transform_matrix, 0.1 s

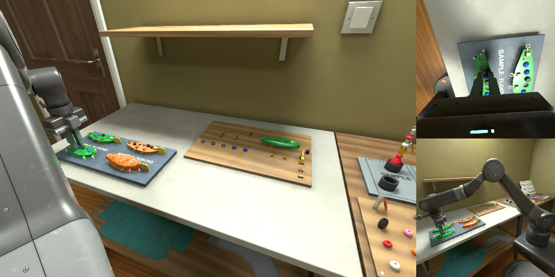R 437 541 43, 0 0 -100, 100 -2 0, 11. Base. Camera 67 -121 421, 78 34 -53, 38 -93 -3
matrix: 0.015 1.000 0.003 0.437 1.000 -0.015 -0.003 0.541 -0.003 0.003 -1.000 0.043; gripper: 0.011
base: 0.000 0.000 0.000

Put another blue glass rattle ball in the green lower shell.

matrix: 0.015 1.000 0.002 0.437 1.000 -0.015 -0.004 0.541 -0.004 0.002 -1.000 0.043; gripper: 0.026
